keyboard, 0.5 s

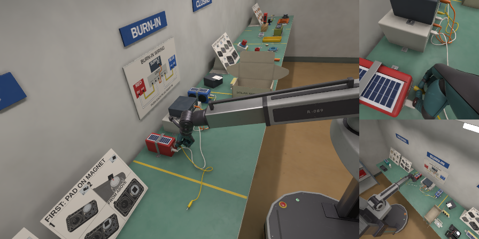R -118 745 784, -57 79 -21, 45 52 73, 0, tips 17 38 104, 19 56 103, 7 32 70, -8 29 64, -18 31 56. Base. Camera 785, -9 58 81, 99 15 0

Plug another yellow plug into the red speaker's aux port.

> d3 f1 w1 thumb 0 1 0
